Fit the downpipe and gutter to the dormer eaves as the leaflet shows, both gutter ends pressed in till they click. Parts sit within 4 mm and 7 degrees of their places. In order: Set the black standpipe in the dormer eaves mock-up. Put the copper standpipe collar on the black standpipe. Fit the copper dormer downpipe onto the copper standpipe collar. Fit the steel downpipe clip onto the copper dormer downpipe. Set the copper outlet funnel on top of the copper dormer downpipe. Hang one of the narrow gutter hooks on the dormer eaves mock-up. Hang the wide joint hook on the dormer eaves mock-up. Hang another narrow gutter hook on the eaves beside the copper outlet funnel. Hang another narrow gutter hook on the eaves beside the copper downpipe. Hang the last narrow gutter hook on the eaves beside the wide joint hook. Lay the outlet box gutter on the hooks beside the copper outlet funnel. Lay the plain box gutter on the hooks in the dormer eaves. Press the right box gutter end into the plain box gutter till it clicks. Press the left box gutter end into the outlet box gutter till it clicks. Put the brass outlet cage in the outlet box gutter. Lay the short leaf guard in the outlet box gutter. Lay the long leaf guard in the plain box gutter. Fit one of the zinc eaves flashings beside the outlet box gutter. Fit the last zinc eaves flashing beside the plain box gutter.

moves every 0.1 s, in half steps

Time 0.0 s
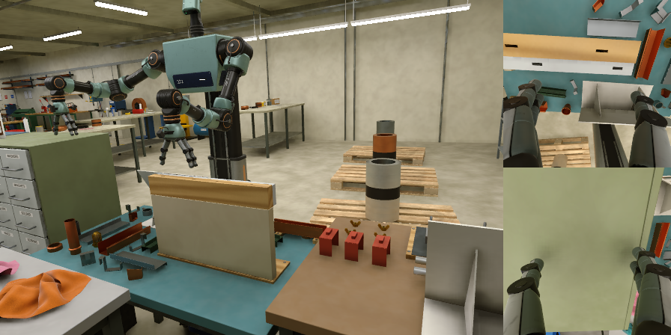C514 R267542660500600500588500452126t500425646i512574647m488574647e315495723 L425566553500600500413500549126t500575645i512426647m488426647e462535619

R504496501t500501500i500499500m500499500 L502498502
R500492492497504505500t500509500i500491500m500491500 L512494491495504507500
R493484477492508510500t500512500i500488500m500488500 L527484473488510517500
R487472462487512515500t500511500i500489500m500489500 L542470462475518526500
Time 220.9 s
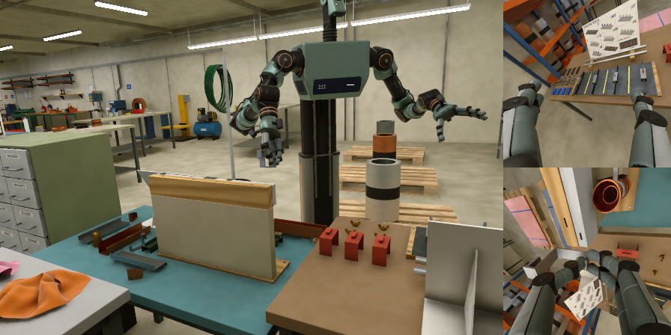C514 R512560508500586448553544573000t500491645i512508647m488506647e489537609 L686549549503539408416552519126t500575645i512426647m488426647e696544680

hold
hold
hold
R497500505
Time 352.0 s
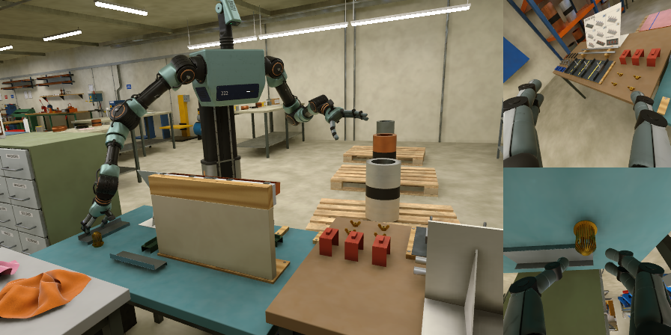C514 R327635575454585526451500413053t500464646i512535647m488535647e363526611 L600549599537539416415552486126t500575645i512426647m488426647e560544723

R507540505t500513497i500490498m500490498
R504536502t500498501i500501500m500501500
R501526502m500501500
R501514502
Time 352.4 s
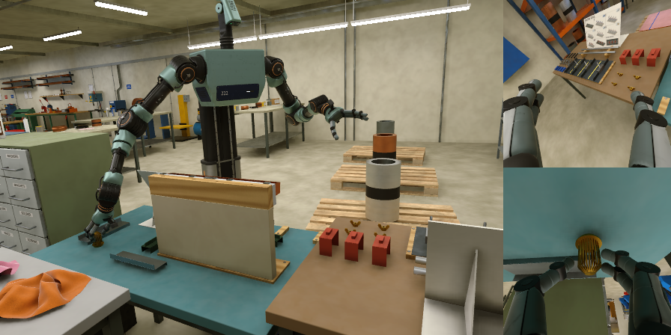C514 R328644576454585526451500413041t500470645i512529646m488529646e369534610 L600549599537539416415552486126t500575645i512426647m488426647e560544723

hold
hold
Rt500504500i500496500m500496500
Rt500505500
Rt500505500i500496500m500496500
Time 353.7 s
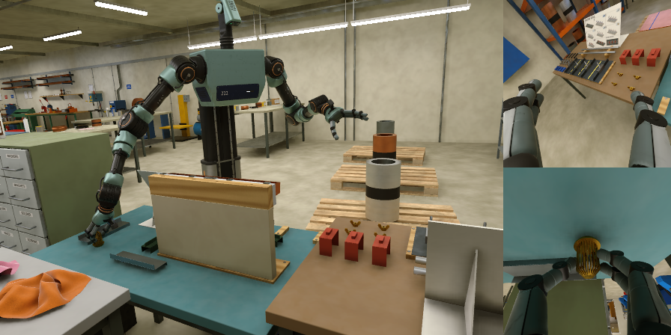C514 R328644576454585526451500413031t500476645i512522646m488526646e370534610 L600549599537539416415552486126t500575645i512426647m488426647e560544723

Rt500517495i500492497m500488497
Rt500517494i500490497m500486496
Rt500517494i500489497m500484496
Rt500517493m500483495
Rt500518493i500488496
Rm500482495
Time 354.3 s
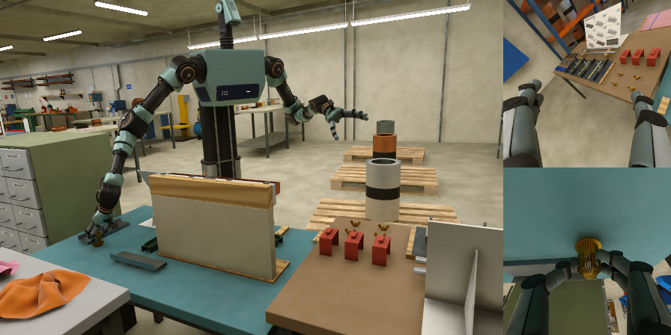C514 R328644576454585526451500413025t500480645i512520646m488525646e370534610 L600549599537539416415552486126t500575645i512426647m488426647e560544723

hold
Rt500519492i500487496m500482494
Rm500481494
R500494500t500520492
R500476500
R498458501t500521491i500486495m500480493
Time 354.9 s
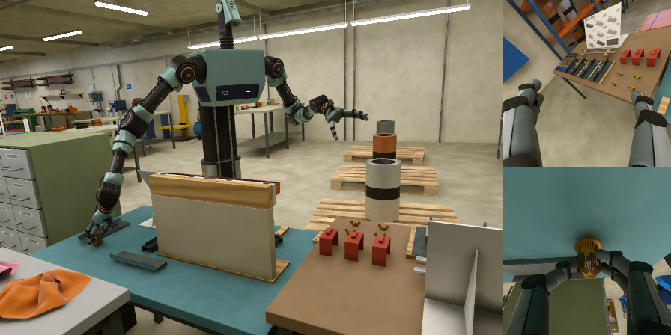C514 R328643576454585526451500413025t500480645i512520646m488525647e368532611 L600549599537539416415552486126t500575645i512426647m488426647e560544723

R497454503
R500466503t500522490i500484494m500478492
R501480502500500500500t500523490
R501492502
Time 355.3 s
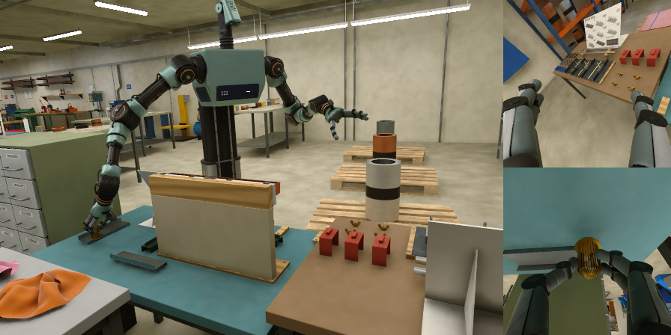C514 R328636576454585526451500413025t500480645i512520646m488525646e362525612 L600549599537539416415552486126t500575645i512426647m488426647e560544723

hold
hold
R498488486503498503500
R499478472507496505500
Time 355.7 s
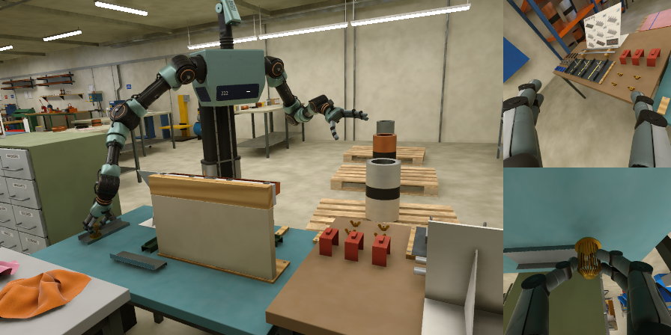C514 R328634574453584526452500412025t500480645i512520646m488525646e362525611 L600549599537539416415552486126t500575645i512426647m488426647e560544723

R500480476507496505500
hold
R500498500
hold
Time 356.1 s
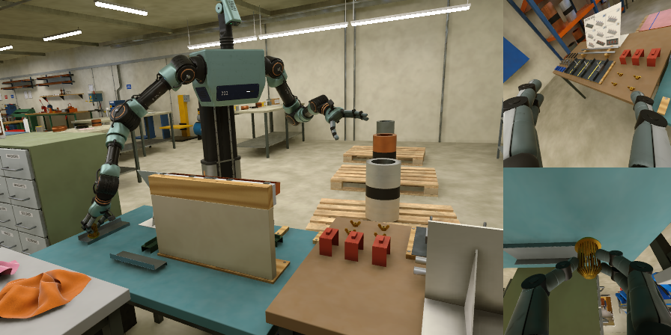C514 R328633572451583528453502412025t500480645i512520646m488525646e363526609 L600549599537539416415552486126t500575645i512426647m488426647e560544723

hold
R500498503 B500501500
B500509500
B500524500
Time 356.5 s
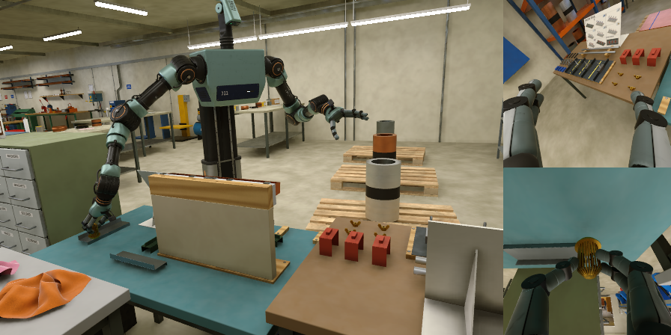C514 R329634572452583528453502412025t500480645i512520646m488525646e364526609 L601549599538539416416552486126t500575645i512426647m488426647e561544724

B500540500
B501551500
B501555500
R505492503498500501500 B500550500
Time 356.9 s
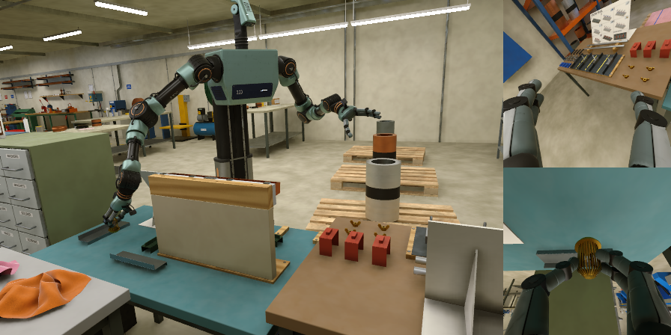C514 R348632584451583528453501412025t500480645i512520646m488525646e379525620 L621550612537539416415551486126t500575645i512426647m488426647e578544734

B500539500
B500520500
hold
hold
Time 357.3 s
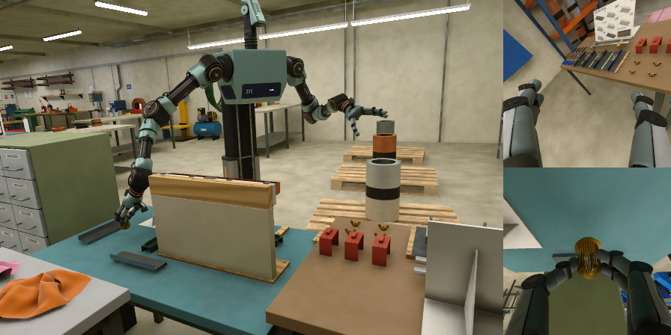C514 R354632588451583527453501412025t500480645i512520646m488525646e390526625 L626550616537539416415551486126t500575645i512426647m488426647e586545740

hold
hold
hold
hold
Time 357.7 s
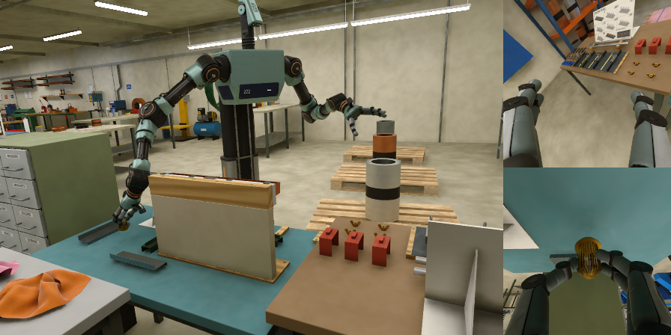C514 R354633588451583528453502412025t500480645i512520646m488525646e389526625 L626549615537539416415552486126t500575645i512426647m488426647e586544740

hold
hold
R497502500
hold
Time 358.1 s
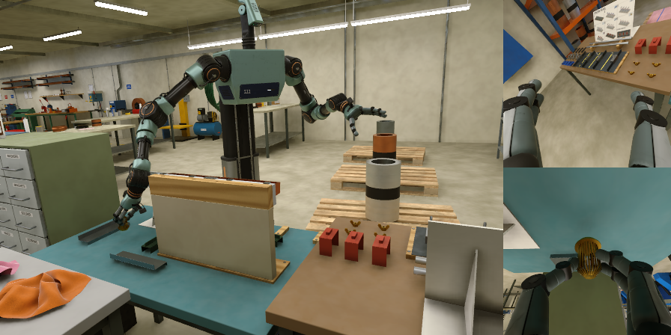C514 R353633588451583528453502412025t500480645i512520646m488525646e389526625 L625549615537539416415552486126t500575645i512426647m488426647e586544740

R500496500
R497484487501502502500
R488470468502506506500
R483454446504510507500
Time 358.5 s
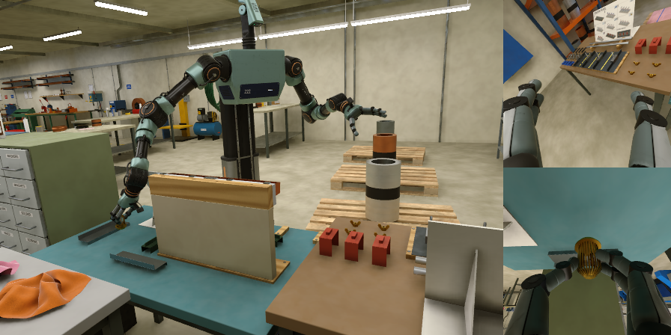C514 R352629584450581530451501413025t500480645i512520646m488525646e389525623 L626549615537539416415552486126t500575645i512426647m488426647e586544740

R480440430507512508500t500522490m500477491
R483424419508514503500
R495418420508516501500
R513416417506514495500
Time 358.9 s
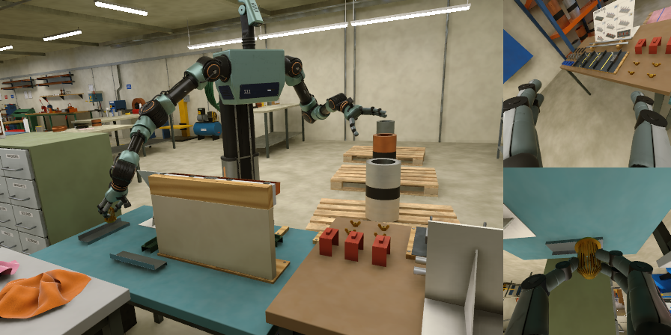C514 R350614567452579539442505419024t500480645i512520646m488525646e394524610 L626549615537539416415552486126t500575645i512426647m488426647e586544740

R533418416505510488500
R552428413503500482500
R569444414501492480500
R578462416499484480500
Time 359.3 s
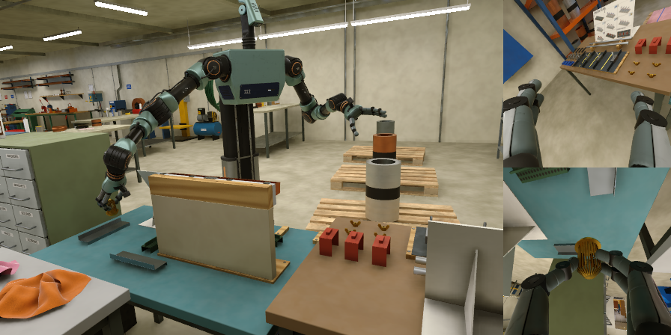C514 R359602551461583541443513419024t500480645i512520646m488525646e400521598 L626549615537539416415552486126t500575645i512426647m488426647e586545740

R587470417496478480500
R591476422494474481500
R594476422491472484500
R593478427490470488500
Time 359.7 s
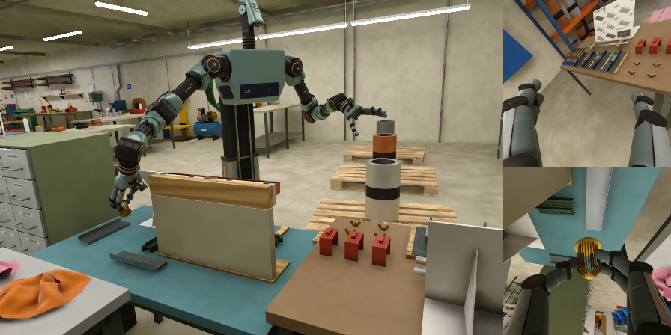C514 R380596532467589530462516409024t500480645i512520646m488525646e408523591 L626549615537539416415552486126t500575645i512426647m488426647e586544740

R595476429488470489500
R599474431488470489500
R598468434488470492500
R601466437486470493500
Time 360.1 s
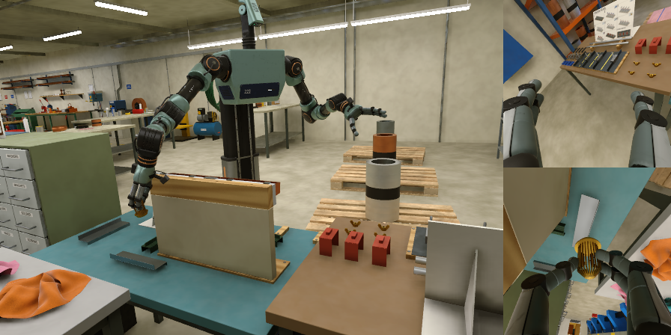C514 R398592518467593517482511402024t500480645i512520646m488525646e415525587 L626549615537539416415552486126t500575645i512426647m488426647e586544740

R599462441486472493500
R602458444485472495500
R600454448485474497500
R604450452486474499500
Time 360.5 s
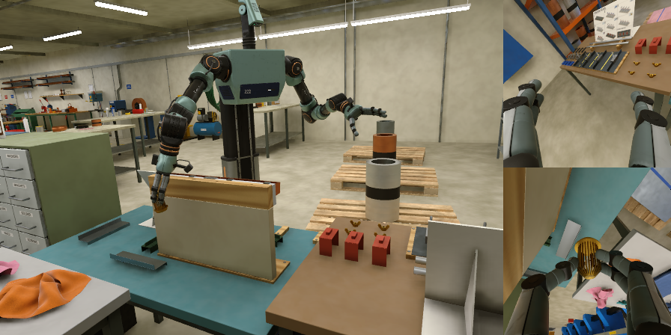C514 R422582504469595499504500400024t500480645i512520646m488525646e425528584 L626549615537539416415552486126t500575645i512426647m488426647e586544740

R604444458486474499500
R603442464484476500500
R603440469483476502500
R604438476484478503500
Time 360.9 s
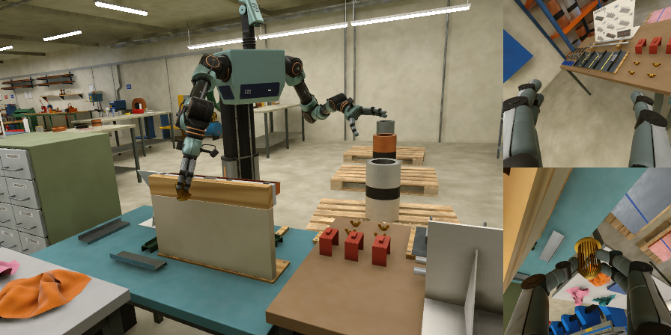C514 R444571496470594483522489403024t500480645i512520646m488525646e436530581 L626550615537539416415552486126t500575645i512426647m488426647e586544740

R605436484485478505500
R610436492487476506500
R610442505488476508500
R613452521492474509500
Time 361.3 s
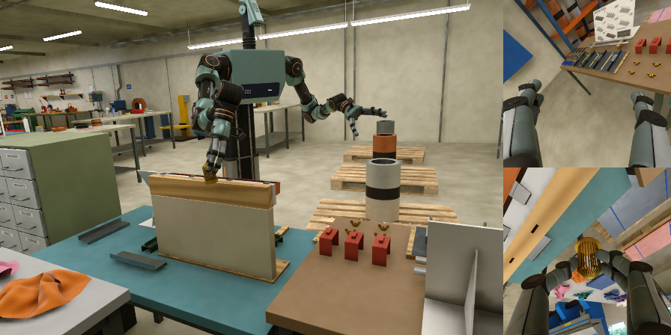C514 R467558495470590469538482409024t500480645i512520646m488525646e451532581 L626550615537539416415552486126t500575645i512426647m488426647e586544740

R612464538495474512500t500522491m500477491
R607484553499472514500
R599504565503470516500
R583522571507470518500
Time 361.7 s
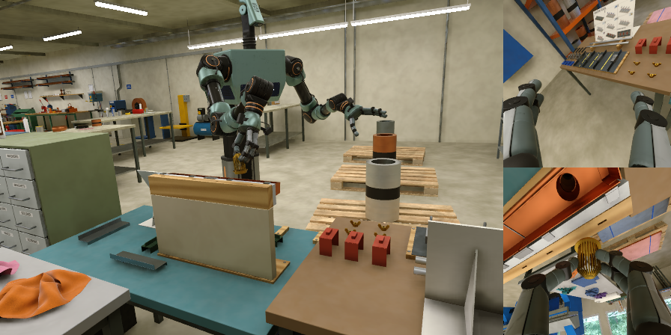C514 R489556506468587463558487420025t500480645i512520646m488524646e469537588 L626550615537539416415551486126t500575645i512426647m488426647e586544740

R569532570509472516500
R552540563509476513500
R536540548508480509500
R515536524505488506500
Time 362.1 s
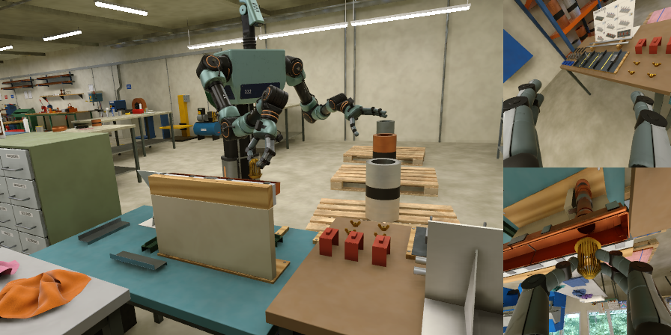C514 R499564518466586462571498430025t500480645i512520646m488524646e478543601 L626550615537539416415551486126t500575645i512426647m488426647e586544740

R500528503
R493516495
hold
hold
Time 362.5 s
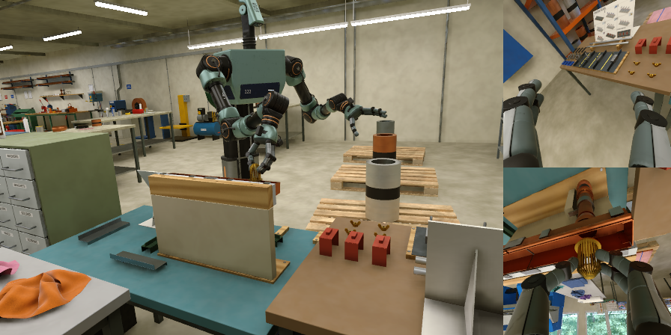C514 R499567517466586463572498430025t500480645i512520646m488524646e478544602 L626550615537539416415552486126t500575645i512426647m488426647e586544740

hold
R498498501
hold
hold
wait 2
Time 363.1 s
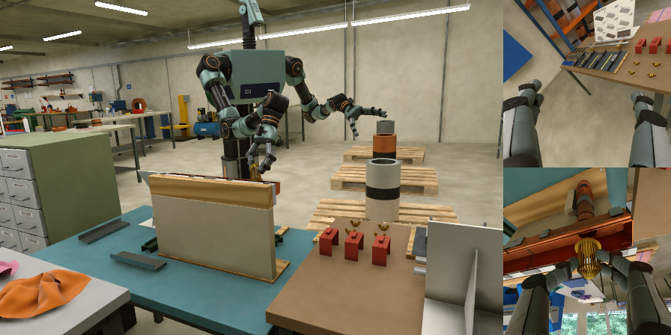C514 R499567517466586463572498430025t500480645i512520646m488524646e478544602 L626550615537539416415552486126t500575645i512426647m488426647e586544740

hold
R494498502
hold
hold
hold
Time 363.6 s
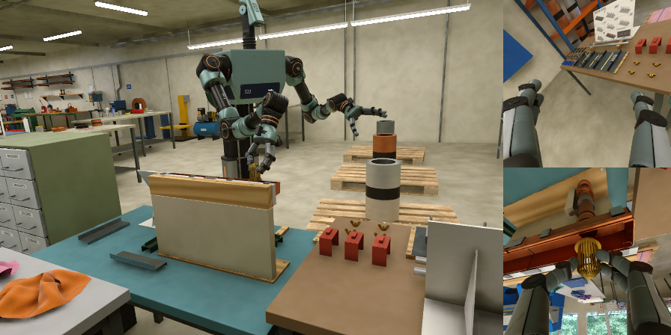C514 R498567517466586463572498430025t500480645i512520646m488524646e478544602 L626550615537539416415551486126t500575645i512426647m488426647e586544740

R497504500502500499500
R497512500
R497514500
R497518500
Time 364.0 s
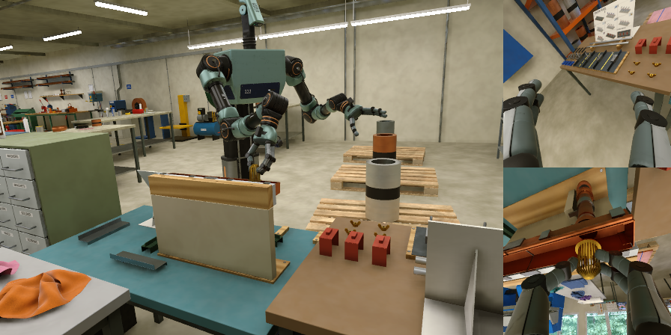C514 R498568517466586463572498430024t500479645i512519645m488523645e477544602 L626549615537539416415551486126t500575645i512426647m488426647e586544740

R496520498
R495522497
hold
Ri500487496m500479493
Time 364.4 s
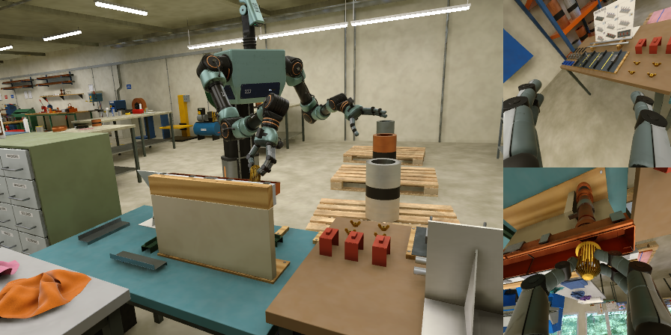C514 R499570518466586462572498430024t500479645i512518645m488523644e477545602 L626550616537539416415551486126t500575645i512426647m488426647e586545740

hold
hold
R489508491513500494500
R489504491524500488500
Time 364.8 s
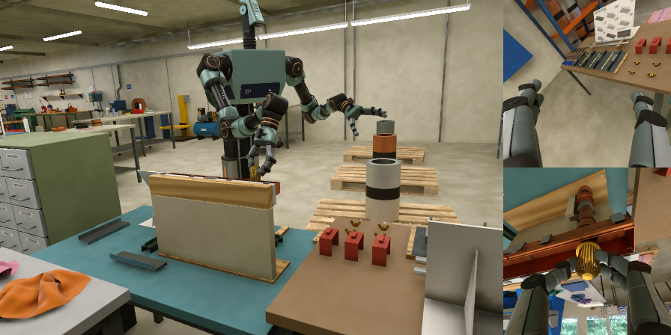C514 R499570518468588465572498430024t500479645i512517645m488523644e477544601 L626550616537539416415551486126t500575645i512426647m488426647e586545740

R490498488530500482500
R491496492528500481500
R495490497518500487500
R498488504509500495500
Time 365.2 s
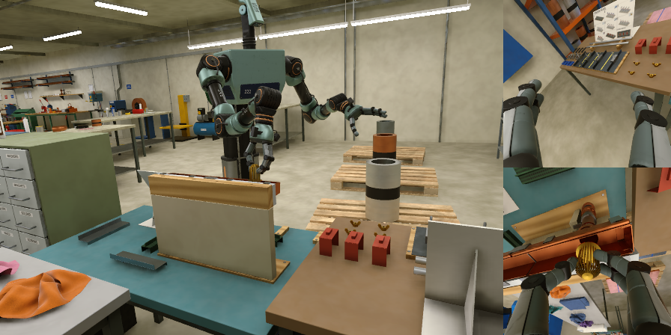C514 R498568516478596481572502430024t500479645i512517645m488523645e473539592 L626550615537539416415551486126t500575645i512426647m488426647e586545740

hold
R500492506
hold
hold
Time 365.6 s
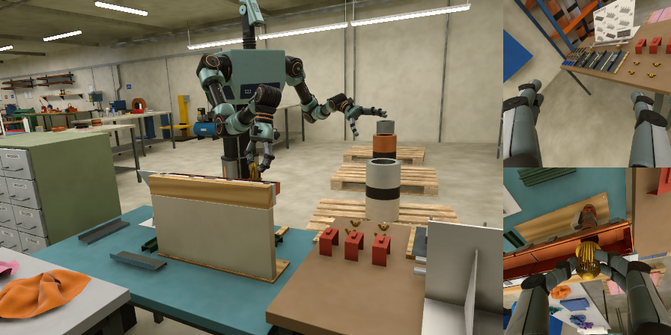C514 R499567517478596481572503430024t500479645i512517645m488523645e473539592 L626549615537539416415551486126t500575645i512426647m488426647e586544740

hold
hold
R497506497505500496500
R496512495508500493500
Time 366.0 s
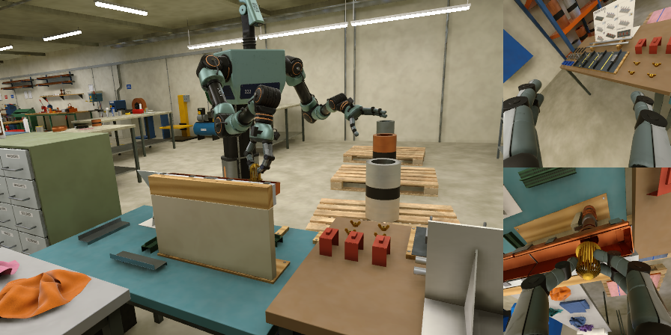C514 R499568517480597484572503430024t500479645i512517645m488523645e473539591 L626550615537539416415551486126t500575645i512426647m488426647e586544740

R496514495
R497512500
R498512501
R498510501
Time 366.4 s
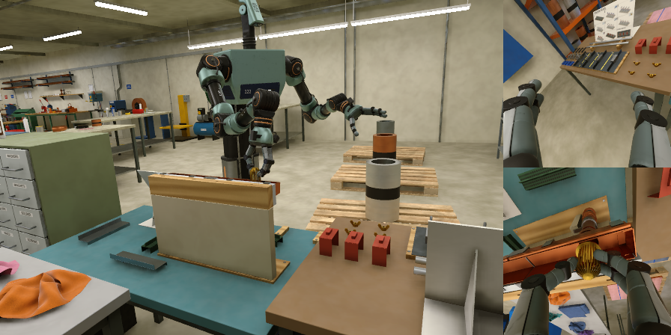C514 R499571516481597485572503431024t500479645i512517645m488523645e472538591 L626549615537539416415551486126t500575645i512426647m488426647e586544740

R498506501
hold
hold
hold
R498516504
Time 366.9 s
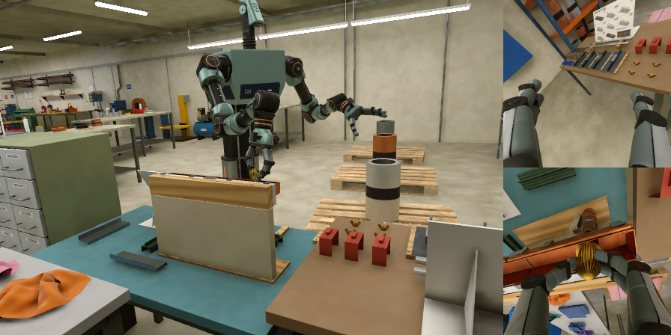C514 R499572516481597485572503431024t500479645i512517645m488523645e472539591 L626550615537539416415552486126t500575645i512426647m488426647e586544740

R498532504
R500536503
R498524501
R498512501
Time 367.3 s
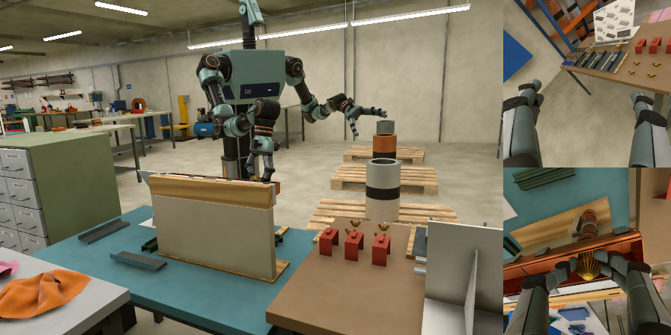C514 R499578516481597485572504431024t500479645i512517645m488523645e471540593 L626550615537539416415551486126t500575645i512426647m488426647e586544740

hold
Rt500524489i500489495m500479493
hold
Rt500519493i500491497m500484495
Rt500506498i500497499m500494499
Rt500499500i500501500m500501500
Rt500498500i500502500m500502500
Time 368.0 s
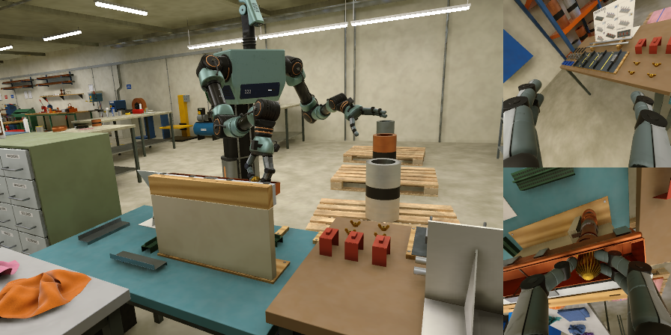C514 R499578516481597485572503431026t500477645i512518645m488525645e471540593 L626550615537539416415551486126t500575645i512426647m488426647e586544740

Rt500497500i500503500m500503500
Rt500496500i500504500m500504500
Rt500491500i500510501m500508501
Rt500493500m500506501
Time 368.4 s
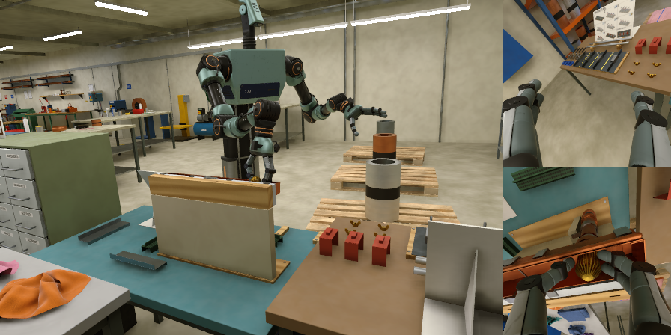C514 R499579516481597485572503431035t500473646i512522645m488529646e471540593 L626550615537539416415551486126t500575645i512426647m488426647e586544740

Rm500502501
Ri500504501
R497496503m500498500
R500482503
